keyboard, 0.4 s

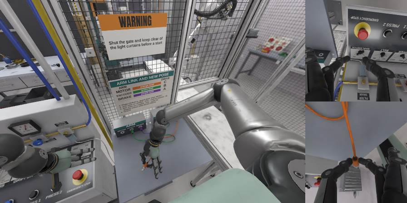R -32 686 226, -27 88 -38, 81 0 -58, 11, tips 0 -17 145, 23 84 143, 0 12 146, -23 84 143. L -382 559 188, -13 94 31, -93 0 -38, 30, tips 0 25 145, 23 -101 131, 0 -23 147, -23 -99 132. Base. Head -22 42. Camera 1640, 0 67 74, 100 0 0

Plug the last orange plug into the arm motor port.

R> a22 r11 w18 e16 l1 x11
